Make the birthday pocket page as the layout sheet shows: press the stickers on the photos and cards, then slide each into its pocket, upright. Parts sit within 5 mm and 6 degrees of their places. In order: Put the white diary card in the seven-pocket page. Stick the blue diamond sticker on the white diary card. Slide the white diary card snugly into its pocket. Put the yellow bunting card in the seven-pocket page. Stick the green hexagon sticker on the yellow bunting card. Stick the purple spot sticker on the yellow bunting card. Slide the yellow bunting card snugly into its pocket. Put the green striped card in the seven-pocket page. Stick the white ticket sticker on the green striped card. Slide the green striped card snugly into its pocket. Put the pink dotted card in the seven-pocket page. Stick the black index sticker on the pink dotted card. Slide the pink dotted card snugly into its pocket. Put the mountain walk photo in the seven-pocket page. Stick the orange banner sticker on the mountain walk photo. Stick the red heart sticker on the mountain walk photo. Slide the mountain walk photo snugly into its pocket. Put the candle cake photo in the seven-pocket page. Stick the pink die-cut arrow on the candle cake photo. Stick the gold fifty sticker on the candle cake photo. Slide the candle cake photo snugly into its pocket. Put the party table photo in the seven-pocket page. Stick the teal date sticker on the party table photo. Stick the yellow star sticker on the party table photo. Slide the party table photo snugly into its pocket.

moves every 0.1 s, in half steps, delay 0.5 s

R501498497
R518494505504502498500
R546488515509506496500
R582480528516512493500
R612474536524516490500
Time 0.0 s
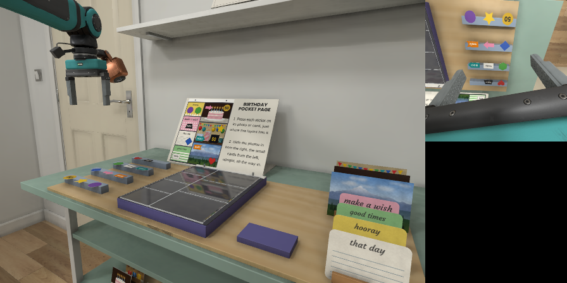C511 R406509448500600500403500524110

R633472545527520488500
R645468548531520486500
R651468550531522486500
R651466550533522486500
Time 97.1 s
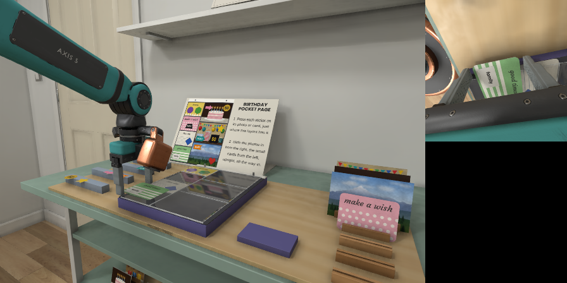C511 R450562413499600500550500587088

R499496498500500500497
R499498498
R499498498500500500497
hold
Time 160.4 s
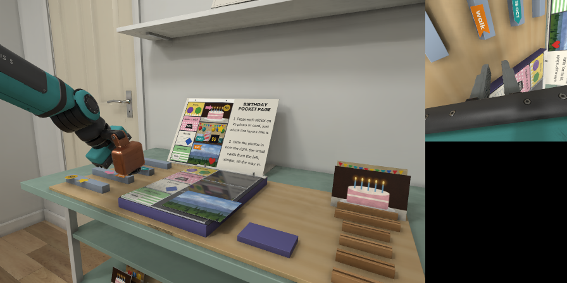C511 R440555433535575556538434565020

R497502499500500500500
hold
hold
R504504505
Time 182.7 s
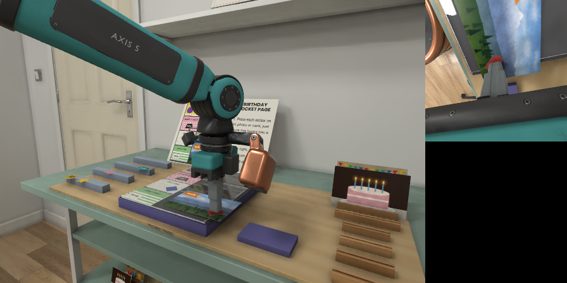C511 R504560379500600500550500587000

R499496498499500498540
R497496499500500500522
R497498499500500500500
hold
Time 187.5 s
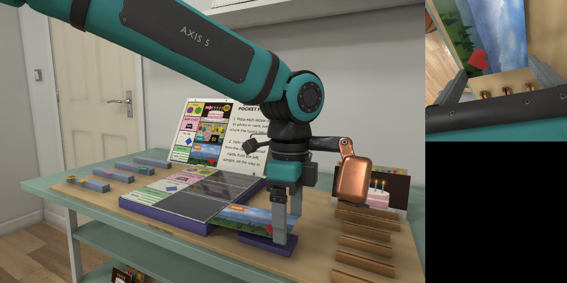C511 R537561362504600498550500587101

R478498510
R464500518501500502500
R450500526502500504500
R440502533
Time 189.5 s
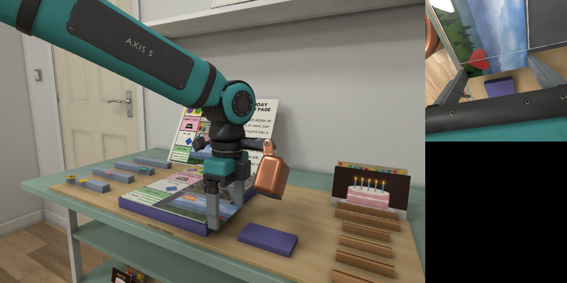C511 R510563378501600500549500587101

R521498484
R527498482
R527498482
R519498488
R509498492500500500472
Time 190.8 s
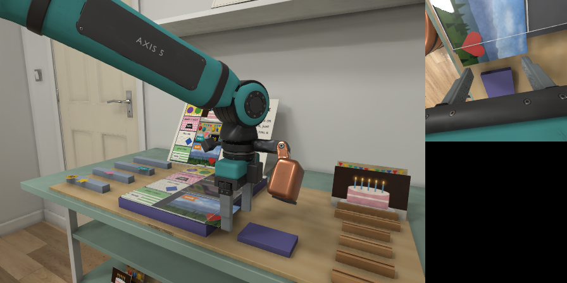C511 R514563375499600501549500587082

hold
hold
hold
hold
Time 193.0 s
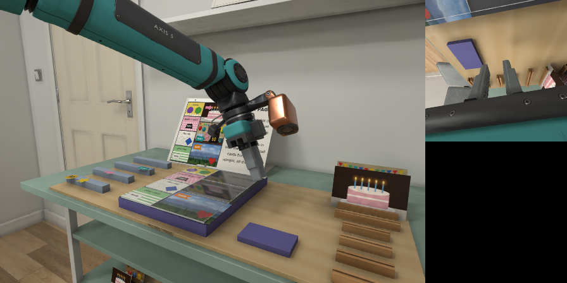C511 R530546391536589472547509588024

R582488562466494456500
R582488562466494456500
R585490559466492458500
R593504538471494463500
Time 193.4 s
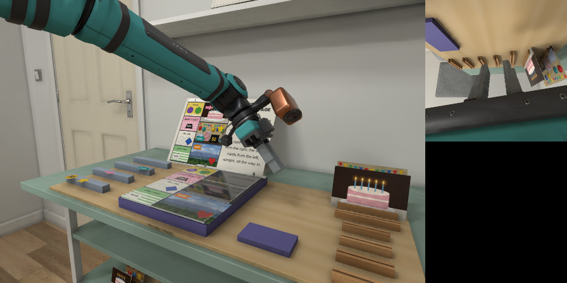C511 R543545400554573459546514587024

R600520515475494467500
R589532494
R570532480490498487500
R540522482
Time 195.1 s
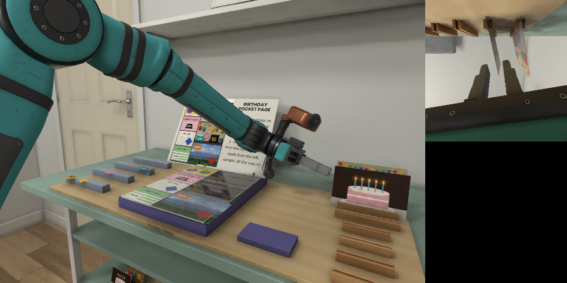C511 R577550410579531446549523584024

hold
R497496499500500500476
hold
hold
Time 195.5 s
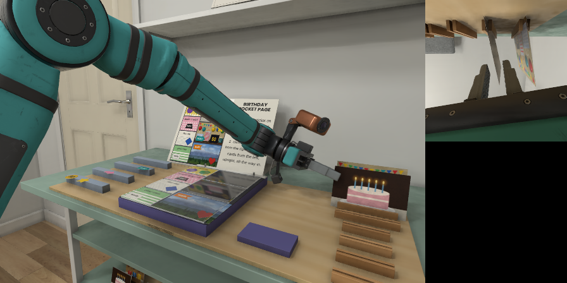C511 R581551407579530446549522584024

hold
R499482503
R501456508
R493434518496498506500
R474424531489494514500
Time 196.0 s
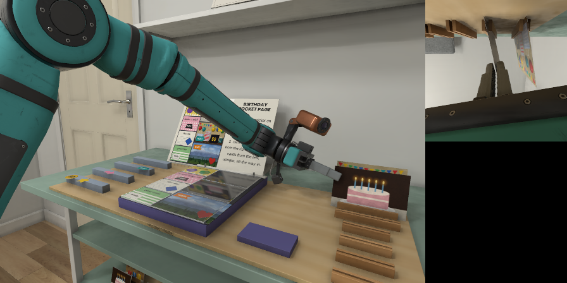C511 R581551407579530446549523584000

R452430540480490524500
R436442548474486531500
R427458547470484535500
R420468548468484536500
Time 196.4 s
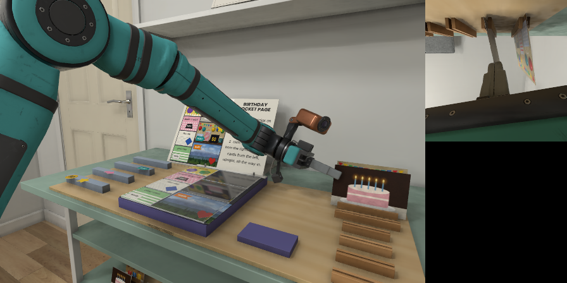C511 R581550407579530446549523584000

R415474541468484536500
R411478537468484538500
R408484529468484538500
R405490522468484538500
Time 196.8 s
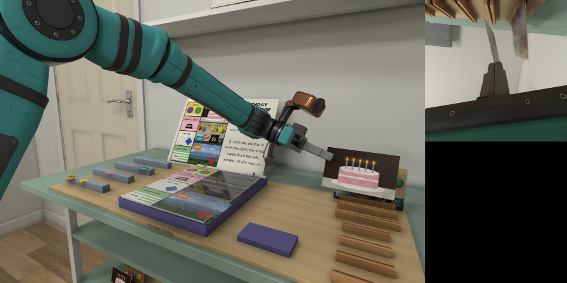C511 R576539413578533447543534584000

R402496516468484538500
R401498513470484537500
R400500511470486537500
R398502512468486538500
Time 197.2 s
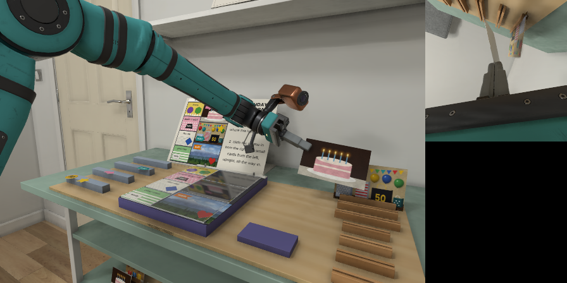C511 R564535420575539447527555579000

R397500510468486538500
R397500510468484538500
R399502509468484538500
R399502509468484538500
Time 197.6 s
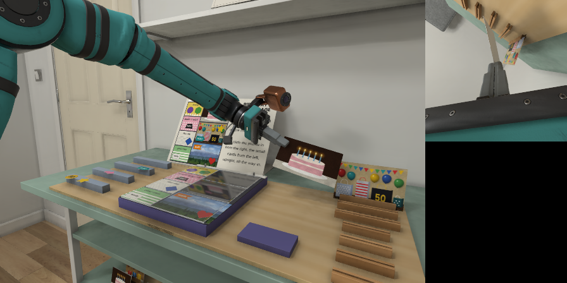C511 R549534423572544446508571570000

R399500509468486538500
R397500510468486538500
R397504510470486537500
R397514514473488534500
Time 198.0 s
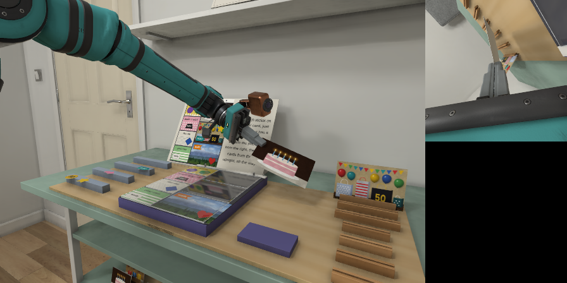C511 R534535425567549444488582556000

R409524516479490527500
R427532519486494517500
R450530515
hold
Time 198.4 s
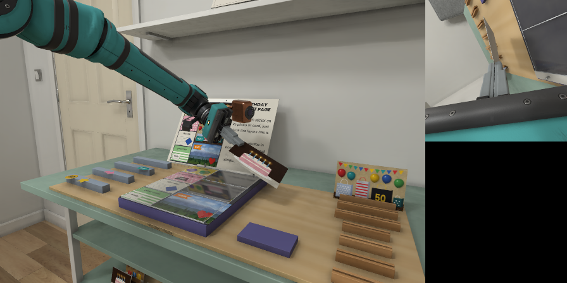C511 R519536426562551441467586540000

R486508504499500503500
hold
hold
hold
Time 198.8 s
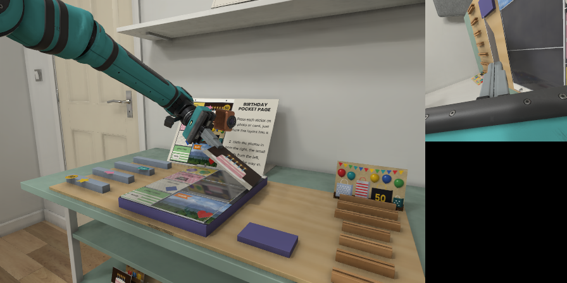C511 R505539428558553438452584526000

R499506498500502500500
R497514499
R494522501501502502500
R487528506502502504500
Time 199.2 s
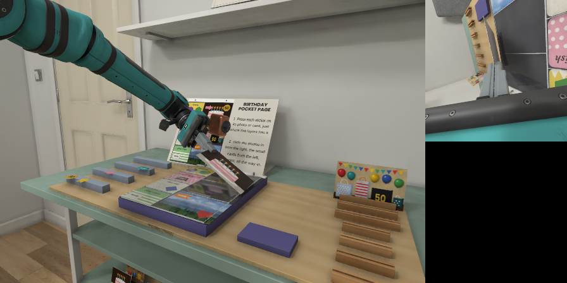C511 R501541430557553437450583524000

R484536507503500507500
R482544508507500510500
R483550505508500514500
R486552504508500514500
R492552501506500515500
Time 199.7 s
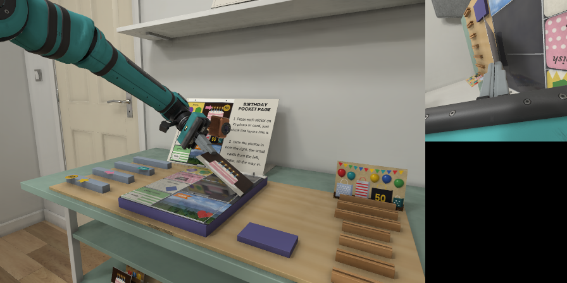C511 R501543430557553437450583525000

R497550499506500515497
R501538497506500513497
R501522497504500509512
R503506497
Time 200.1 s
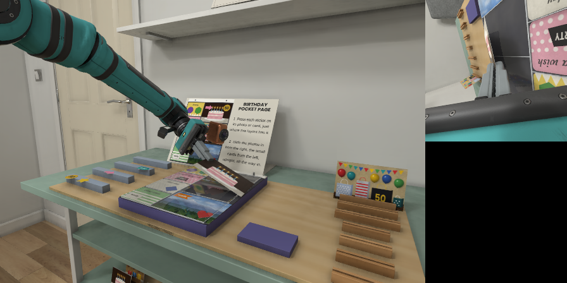C511 R499549431555556438448581526003

R503494497
hold
hold
hold
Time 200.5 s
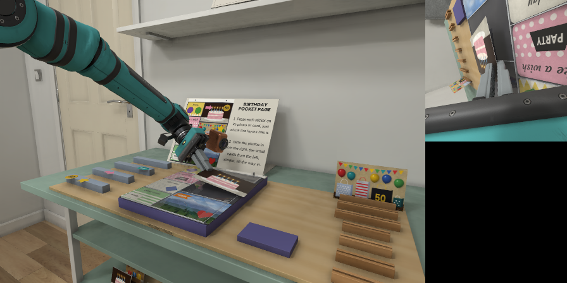C511 R498557431552560439443577528005

hold
R502484495506508499500
R505472491513516501500
R510458487522526501500
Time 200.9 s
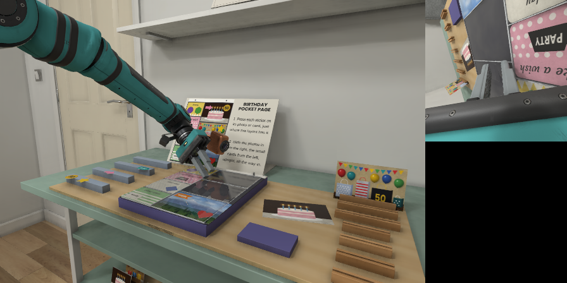C511 R499558431550562440441575529018

R515452485529532502500
R525458478531536502500
R536470471534538503540
R544484466534538503540
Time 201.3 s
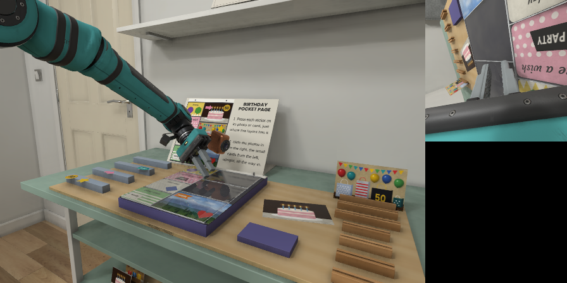C511 R499557431549563440441575531018

R549492463534538503540
R551496462532538503540
R553498462532538503540
R554498463534538503528
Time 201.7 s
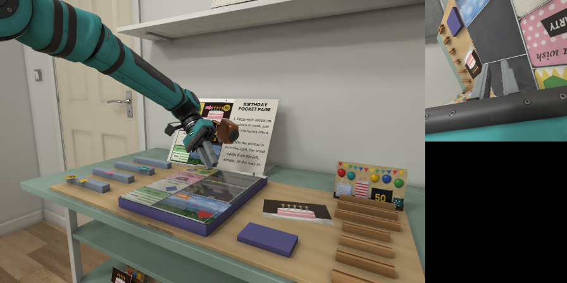C511 R502551429539572442447568551018

R554496463534538503500
R554496463534538503500
R554496463534538503500
R554496463534538503500
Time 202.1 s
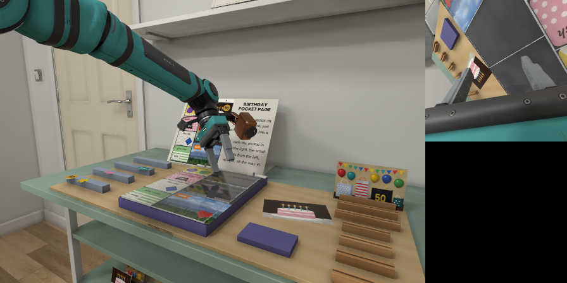C511 R509550423526582450459557571093

R556496463533538501500
R556496463534538503500
R556496464534538503500
R556494464534538503500
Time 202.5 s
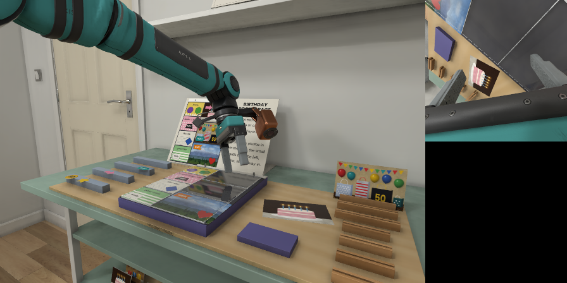C511 R518550418515591461474542587110

R556496464534538503500
R566504460531538502500
R573516453529534502500
R582536447522526501500
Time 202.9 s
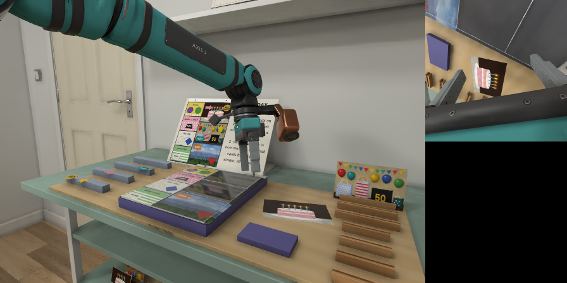C511 R527550413507597475492525596110

R583552444515518500500
R569554453
R553546462
R529528476
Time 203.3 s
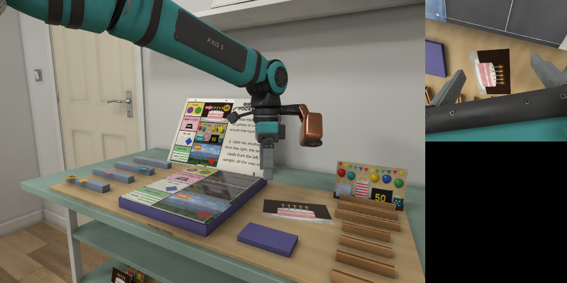C511 R536550407501600492512508599110

hold
R504504494
hold
hold
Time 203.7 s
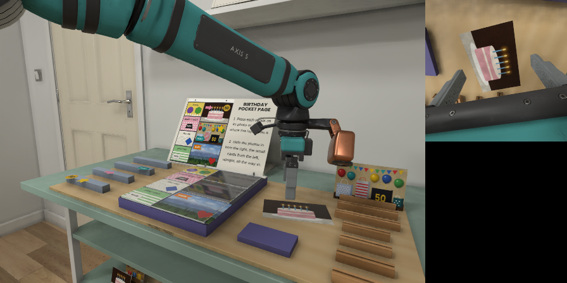C511 R549558400500600500522500598110

hold
R499520498
R500542500
R500554500
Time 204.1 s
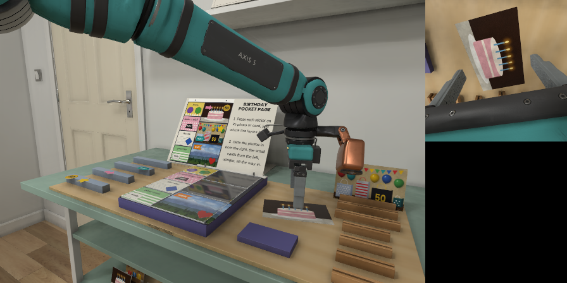C511 R551561398500600500522500598110

R500548500
R497530499
hold
R497504499
hold
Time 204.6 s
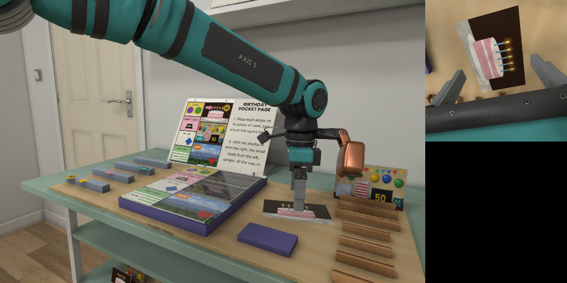C511 R552563397501600500522500598110

R499502498500500500497
hold
R499502498500500500497
R497502499500500500497
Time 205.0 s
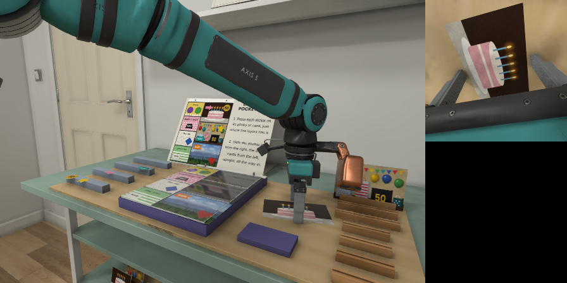C511 R552569398501600500522500598110

hold
R497502499500500500497
hold
R499502498500500500497
hold
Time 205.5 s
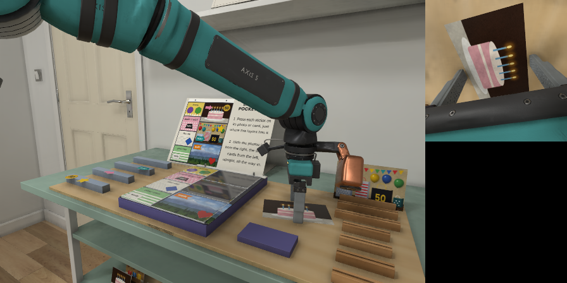C511 R552569398500600500522500598107

hold
R499488498
R499462498
R494428501
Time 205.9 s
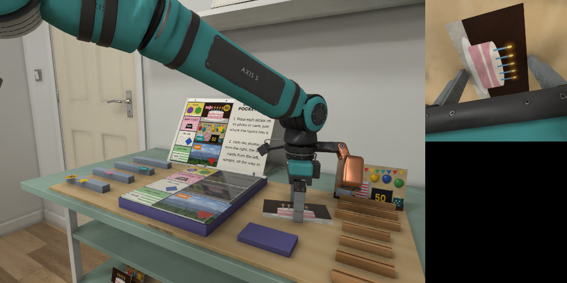C511 R552569398500600500522500598101

R483394505499502498500
R459394520500508500500
R427420538500516500500
R397456554500522500500
R379478564500526500500
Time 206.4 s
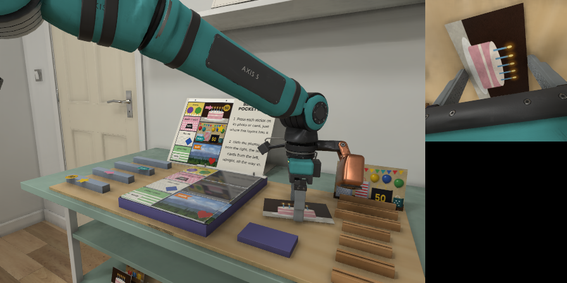C511 R552567398500600500522500598101

R370492568500528500500
R370494568503528501500
R376504565503528501500
R384516559503526501500
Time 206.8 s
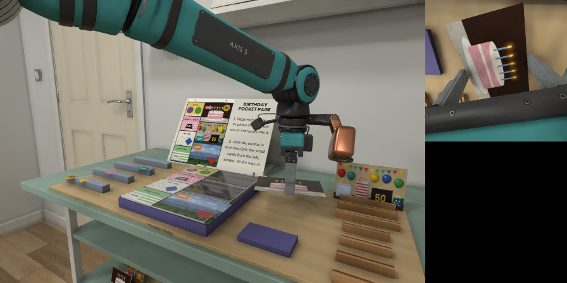C511 R546553401500600500526500596101

R409532546501520502500
R441542530
R471538513
hold
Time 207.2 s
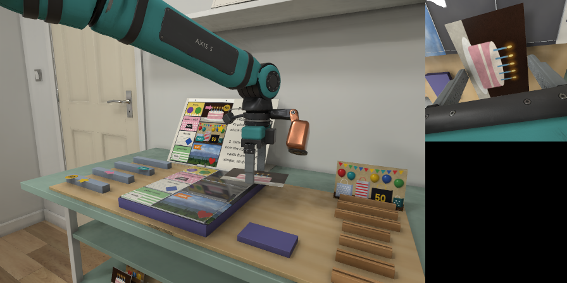C511 R526552411501600500540500592101

R494512501
hold
hold
hold
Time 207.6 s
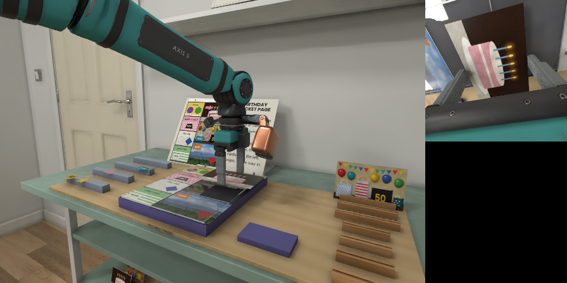C511 R513557418500600500549500587101

R499496498
hold
hold
R499496498
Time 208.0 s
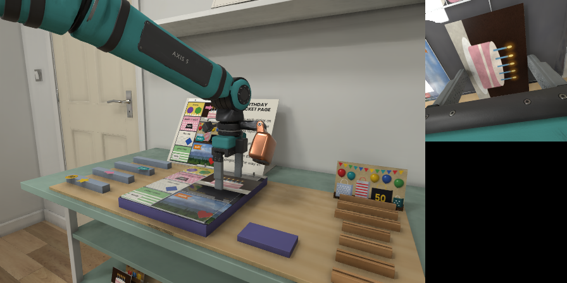C511 R512559418500600500550500587101

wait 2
R497502497
R497508497499502498500
R497512497
R497512499
hold
R497504499500500500509
hold
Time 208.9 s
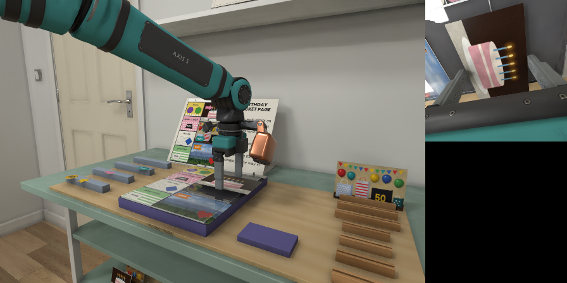C511 R513559418500600500550500587101

hold
hold
R496494500
R480478504
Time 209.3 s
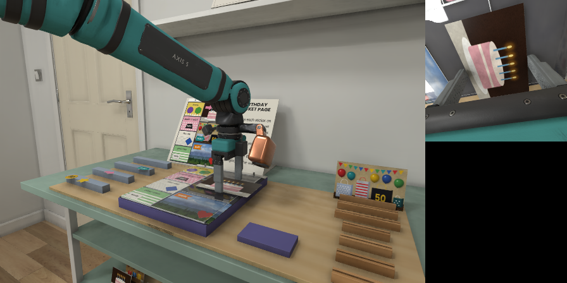C511 R512562418500600500550500586101

R458462514
R422462527
R390472539500500500460
R368486549500500500460
R359494553500500500460
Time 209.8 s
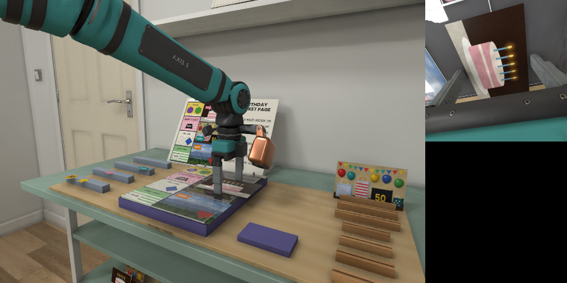C511 R512562418500600500550500586110

R356496554500500500479
R353498553
R351498554
R351498554
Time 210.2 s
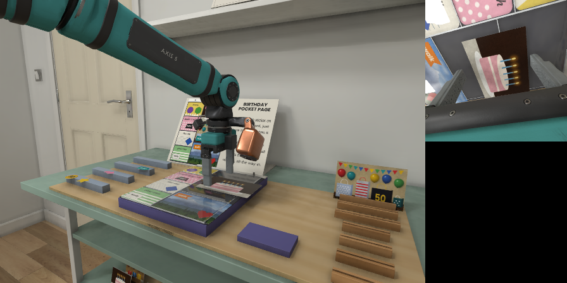C511 R503557422500600500550500586100

R353498553
R354498555
R354496555
R354498555
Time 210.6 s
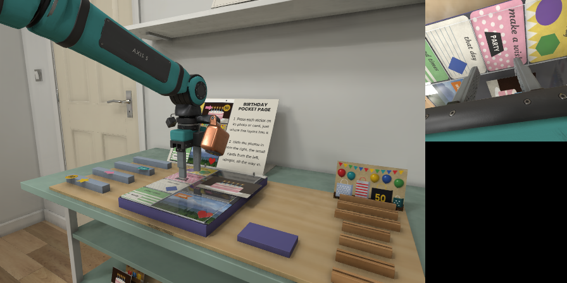C511 R482557430501600499551500586058

R353498553
R353498553
R357498553
R367500549
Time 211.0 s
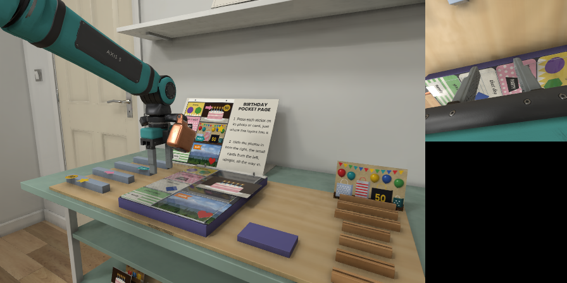C511 R460557438501600499551500586058

R397512538
R431522526
R463522514
hold
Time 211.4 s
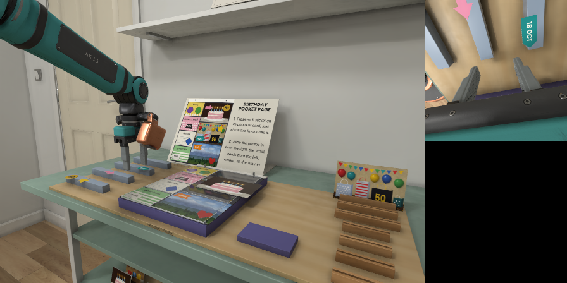C511 R438557446501600499551500586058

R494504501
R499500498
hold
hold
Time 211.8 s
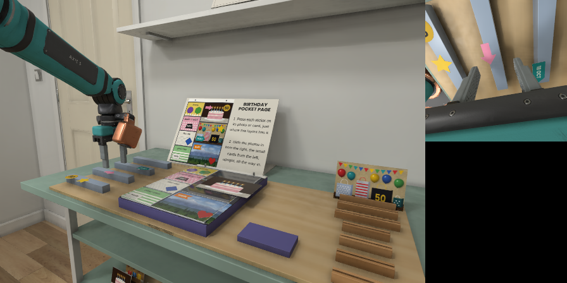C511 R420558452501600499551500586058

hold
hold
hold
R502498499
